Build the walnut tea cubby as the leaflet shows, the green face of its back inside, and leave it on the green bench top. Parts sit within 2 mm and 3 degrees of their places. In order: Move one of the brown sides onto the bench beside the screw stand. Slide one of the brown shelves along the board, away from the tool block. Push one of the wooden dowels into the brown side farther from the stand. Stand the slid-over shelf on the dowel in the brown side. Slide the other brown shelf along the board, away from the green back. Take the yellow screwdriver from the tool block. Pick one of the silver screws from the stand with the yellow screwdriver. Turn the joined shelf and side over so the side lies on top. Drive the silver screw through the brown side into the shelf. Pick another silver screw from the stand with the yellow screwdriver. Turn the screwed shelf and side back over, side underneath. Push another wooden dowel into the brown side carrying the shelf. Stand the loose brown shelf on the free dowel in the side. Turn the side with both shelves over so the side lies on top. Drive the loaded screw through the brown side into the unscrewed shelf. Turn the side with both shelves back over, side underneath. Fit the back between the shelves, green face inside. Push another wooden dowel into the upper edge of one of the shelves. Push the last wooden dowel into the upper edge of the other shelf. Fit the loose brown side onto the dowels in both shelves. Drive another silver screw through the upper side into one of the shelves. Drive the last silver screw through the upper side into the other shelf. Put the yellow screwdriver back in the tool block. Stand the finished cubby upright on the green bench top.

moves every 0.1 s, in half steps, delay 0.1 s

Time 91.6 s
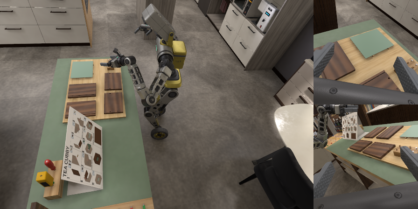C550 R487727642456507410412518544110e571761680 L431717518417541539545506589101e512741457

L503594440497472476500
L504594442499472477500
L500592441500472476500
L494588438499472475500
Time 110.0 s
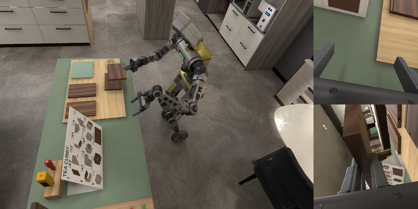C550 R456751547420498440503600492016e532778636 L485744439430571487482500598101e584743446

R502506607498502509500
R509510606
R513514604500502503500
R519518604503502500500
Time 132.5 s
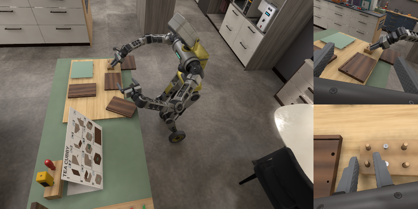C550 R427776581435571472461500592025e506745654 L470721478446507584584500554101e560748454

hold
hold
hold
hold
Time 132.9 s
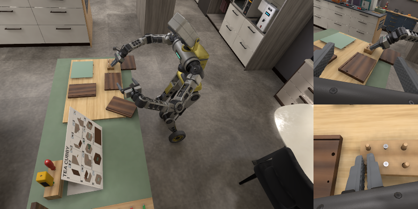C550 R427776581435571472460500592006e506745654 L470721478446507584584500554101e560748454

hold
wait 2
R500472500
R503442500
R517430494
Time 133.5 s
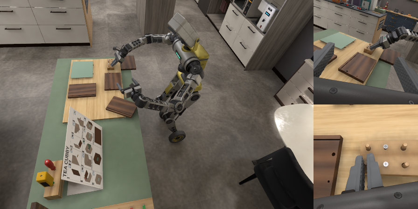C550 R427774581435571472461500592006e505744654 L469721478446507584584500554101e560748454

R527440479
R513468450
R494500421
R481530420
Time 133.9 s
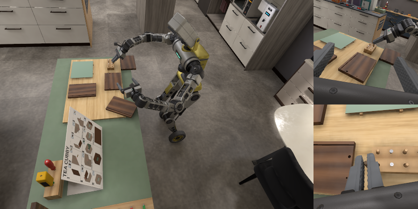C550 R430762573435571472460500592006e500741647 L470721478446507584584500554101e560748454

R479542437
R487532467
R495512490
hold
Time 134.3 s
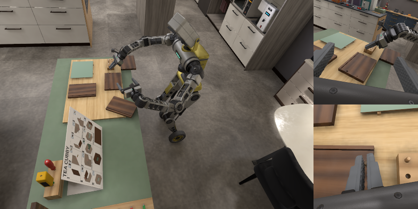C550 R426768562435571472461500592006e498744639 L469721478446507584584500554101e560748454

hold
R496510499
R493518496
R490522496
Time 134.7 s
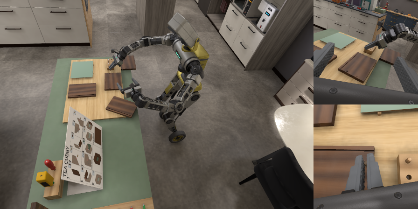C550 R426770562435571472460500592006e498745638 L470721478446507584584500554101e560748454

R490520496
R494518497
R499514499
R500508500
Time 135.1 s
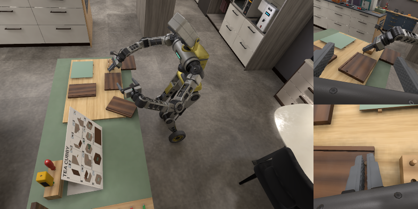C550 R424774562435571472461500592006e498746637 L470721478446507584584500554101e560748454

hold
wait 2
R500500500
R500502500
R500504500
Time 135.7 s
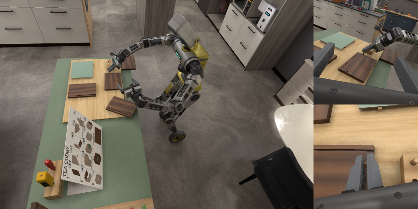C550 R424775562435571472461500592006e498746637 L470721478446507584584500554101e560748454

R500506500
R500508500
R500506500
R500504500
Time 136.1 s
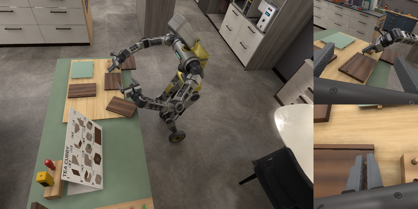C550 R424776562435571472460500592006e499747637 L470721478446507584584500554101e560748454

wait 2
R499506499
R499512499
R499516499
R499520499
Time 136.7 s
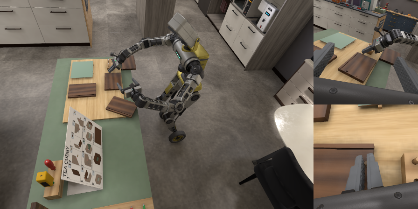C550 R424777561435570472461500592006e499747637 L470721478446507584584500554101e560748454

hold
R499518499
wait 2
R500510500
R500504500
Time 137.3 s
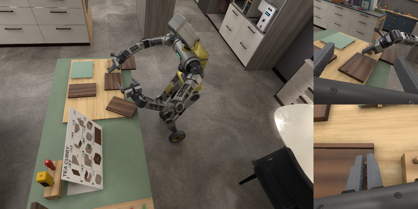C550 R424777561434570472461500592006e499748637 L470721478446507584584500554101e560748454

hold
R500504500501502499514
hold
hold
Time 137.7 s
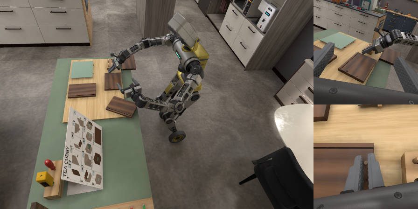C550 R424778562435570472461500592020e499747637 L470721478446507584584500554101e560748454

hold
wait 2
R500496500
R500482500
R500468500
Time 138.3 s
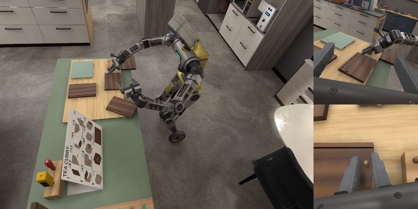C550 R424778561435571473461500592020e499747637 L470721478446507584584500554101e560748454

R500474500
hold
hold
R500500500500498500480
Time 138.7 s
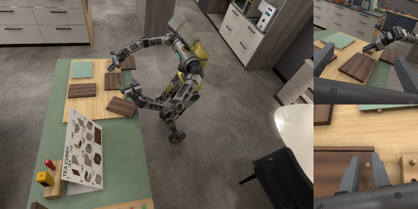C550 R424773561435571473461500592020e498746637 L470721478446507584584500554101e560748454

hold
R500500500500500500500
hold
hold
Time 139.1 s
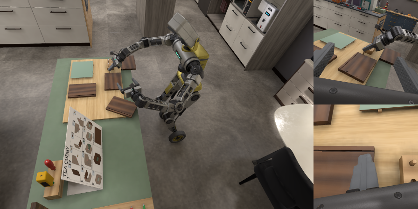C550 R424773561435571472461500592000e498745637 L470721478446507584584500554101e560748454

hold
R500502500
R500506500
R500510500
R499516499
R499520499
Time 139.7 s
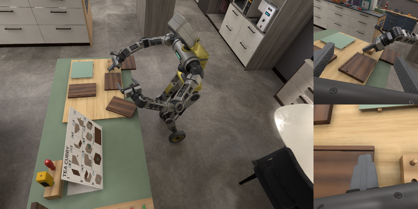C550 R424774561435571473461500592000e498746637 L470721478446507584584500554101e560748454

R497528500
R497536500
R497534500
hold
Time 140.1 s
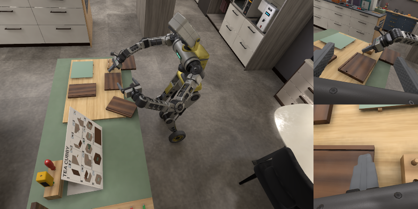C550 R424775561434569472461500592000e499747637 L470721478446507584584500554101e560748454

hold
R499514501
R500496500
R501472499
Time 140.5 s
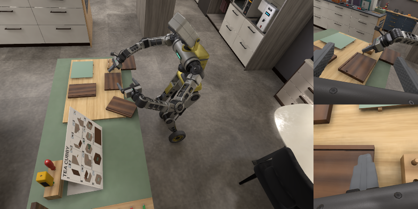C550 R424775561434570472461500592000e499747637 L470721478446507584584500554101e560748454

R507450493494500497511
R526456472483502492500
R542474451473504489512
R550490440465504487500
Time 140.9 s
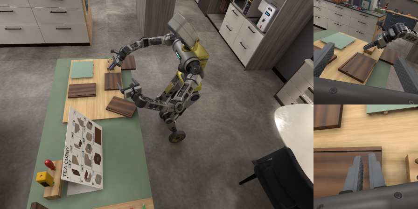C550 R428767557437570467462509592021e497744637 L470721478446507584584500554101e560748454

R551494441465504487510
R551496441465502487500
R551494438465502487510
R550494440464502486500
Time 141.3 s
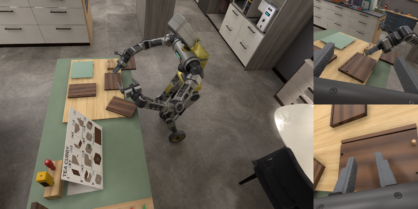C550 R439766544443565451466536587041e499749634 L470721478446507584584500554101e560748454

R551494441464504486511
R551494441465504487500e520542478
R550492440465502487510e523544472
R548492441465502487500
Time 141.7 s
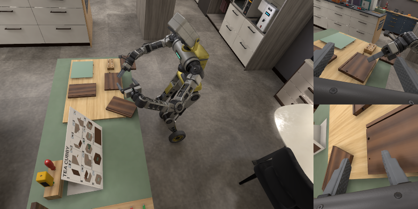C550 R450764531447556436474561575062e503757630 L470721478446507584584500554101e560748454

R550492443465504487510
R550492443465504487500
R550492443465502487510
R550492443465504487500
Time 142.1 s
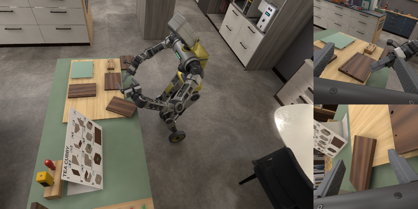C550 R461762519451543424482580557082e509766624 L470721478446507584584500554101e560748454

R550492443465504487510
R550492443465502487500
R548492444465502487510e561544450
R548490444465504487500
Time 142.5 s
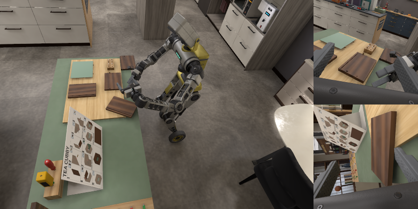C550 R472761506452526416492594534102e518775615 L470721478446507584584500554101e560748454

R547494445465504487508
R539518446470504489500
R529542448474502490500
R512554463486500495500
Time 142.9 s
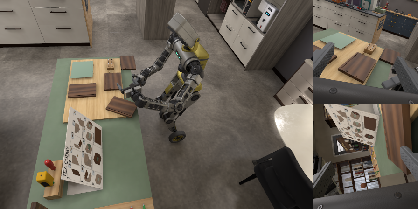C550 R481762494452510413502599511110e533783604 L470721478446507584584500554101e560748454

R499554480496500499500
R497534492
hold
R500502500
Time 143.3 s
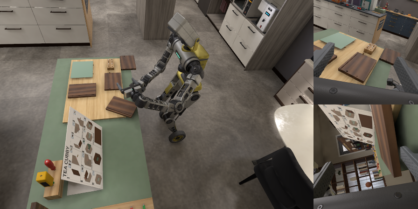C550 R482771490452507413503600506110e539785601 L470721478446507584584500554101e560748454

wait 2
R495504493
R491508486
R491510483
R491510483
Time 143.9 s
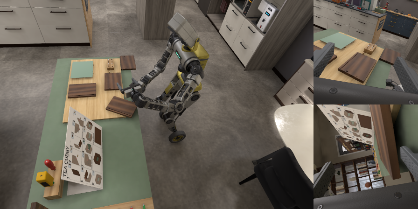C550 R481772488452507413503600506110e538785599 L470721478446507584584500554101e560748454

R489506479
R488504478
R488504478
R486504477
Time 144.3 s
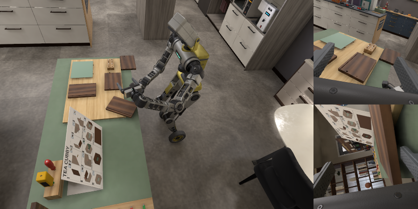C550 R479773484452507413503600506110e537783596 L470721478446507584584500554101e560748454

R486504477
R488504478
R491504486
hold
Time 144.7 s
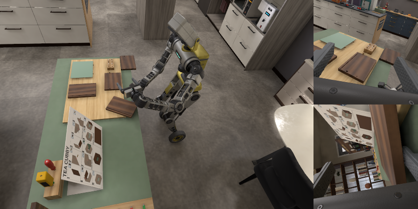C550 R476773479452507413503600506110e534780591 L470721478446507584584500554101e560748454

hold
R500494500497500503500
R501486501496500504500
R500478497504500501500
R498478493514500497500
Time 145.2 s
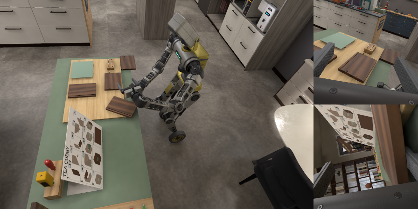C550 R476772479452506413502600506110e534780590 L469721478446507584584500554101e560748454

R498488490518500495500
R498504493520500493472e489488485
R498514496520500493500
R499516499517500494460
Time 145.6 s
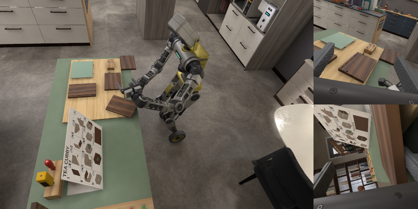C550 R475771477452520414506598520082e531777588 L470721478446507584584500554101e560748454

R500516500515500495500
R501516501514500497473
R501512501508500497500
R501508501506500497500
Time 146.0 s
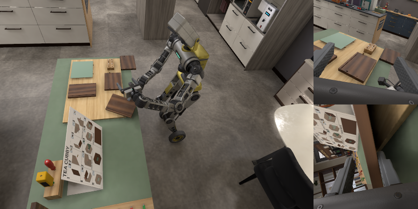C550 R475774477453530417509595530027e529776587 L470721478446507584584500554101e560748454

hold
R500500500
R500500500500500500473
hold
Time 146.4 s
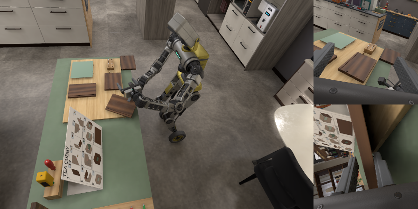C550 R475775478453533418511594532027e529776587 L470721478446507584584500554101e560748454

hold
hold
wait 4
R500474500
R499448501501500501500
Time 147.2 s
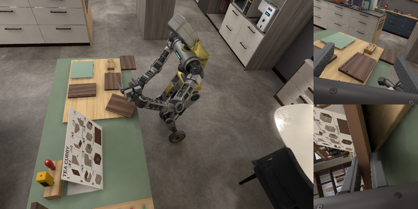C550 R475775478453533418511594532016e529776587 L470721478446507584584500554101e560748454

R495418512502502507500
R493412526508506512500
R485434543514508521500
R478466556520510526500e488502522
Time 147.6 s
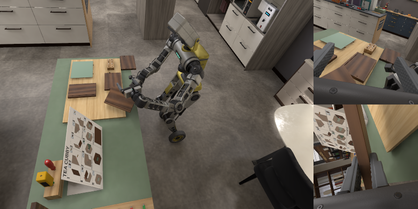C550 R474759482449535421507593537016e525772585 L470721478446507584584500554101e560748454

R475486563521512527500
R477490563520512529500
R477492563520512529500
R477492563523512529500
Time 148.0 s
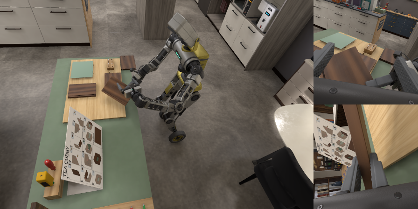C550 R469756495436535432493586551016e522773591 L470721478446507584584500554101e560748454

R477490563523514529500
R477490563521514527500
R479490562521512527500
R479490562523512529500
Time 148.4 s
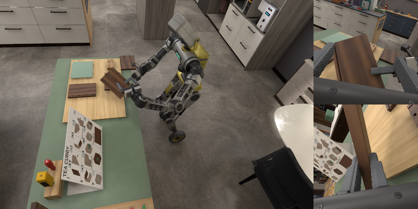C550 R464754509423531445482573566016e519774599 L470721478446507584584500554101e560748454

R477488563523512529500
R477488563521512527500
R479488562521512527500
R479490562524514527500
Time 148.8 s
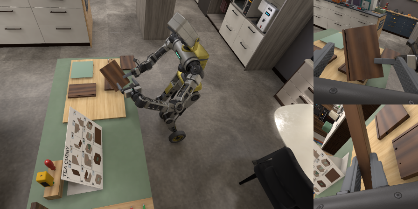C550 R459752523413522457476556579016e516774608 L469721478446507584584500554101e560748454

R480490563524514527500
R480488563521512527500
R480486563521512527500
R480486563523512529500
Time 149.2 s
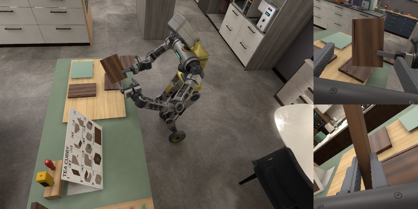C550 R454749538405509470475534590016e514772621 L470721478446507584584500554101e560748454

R480488563523512529500
R482488562521514527500
R482488562521514527500
R480492560522512526500
